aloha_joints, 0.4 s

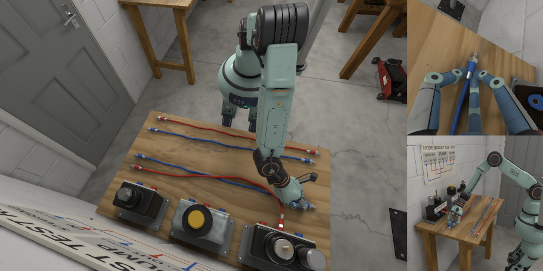R joints -15 46 99 -96 -33 127, 542 293 897, 21 64 -74, 98 -18 12, 8, tips 0 -25 146, 7 1 149, -4 0 148. Torso joints 312. Base. Camera 740 57 1631, -45 -22 -86, -30 95 -8
[-0.256, 0.809, 1.734, -1.670, -0.583, 2.217, 0.06, 0.000, -0.025, 0.146, 0.007, 0.001, 0.149, -0.004, 0.000, 0.148, 0.312, 0.000, 0.000, 0.000]

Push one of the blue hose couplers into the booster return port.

[-0.256, 0.812, 1.733, -1.665, -0.583, 2.210, 0.12, 0.000, -0.012, 0.142, -0.017, -0.009, 0.134, 0.016, -0.009, 0.135, 0.311, 0.000, 0.000, 0.000]
